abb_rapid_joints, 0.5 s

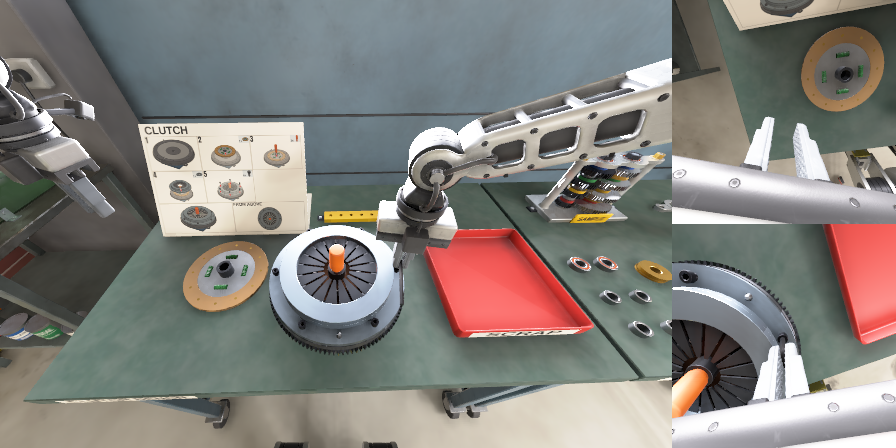R joints 116 33 -123 117 -78 65 85, 372 -122 141, 0 0 -100, -17 -99 0, 5. L joints 78 72 -62 95 -92 108 1, 419 419 233, 0 0 -100, -34 -94 0, 24. Torso joints 463. Base. Head 0 45. Camera 121 0 489, 71 0 -71, 0 -100 0
T_ROB_R: MoveAbsJ [115.7,33.1,-123.2,117.4,-77.9,64.6,84.8], vmax, fine, tool0;
T_ROB_R: g_MoveTo 5.4;
T_ROB_L: MoveAbsJ [78.4,72.4,-61.6,94.8,-91.9,107.8,1.2], vmax, fine, tool0;
T_ROB_L: g_MoveTo 23.7;
Set_torso [463.5];
Set_base [0.0,0.0,0.0];
Set_head [0.1,45.0];

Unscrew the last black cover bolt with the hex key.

T_ROB_R: MoveAbsJ [112.5,35.7,-119.6,117.2,-80.0,67.7,22.2], vmax, fine, tool0;
T_ROB_R: g_MoveTo 0.4;
T_ROB_L: MoveAbsJ [78.4,72.4,-61.6,94.8,-91.9,107.7,1.2], vmax, fine, tool0;
Set_base [0.0,0.1,0.0];
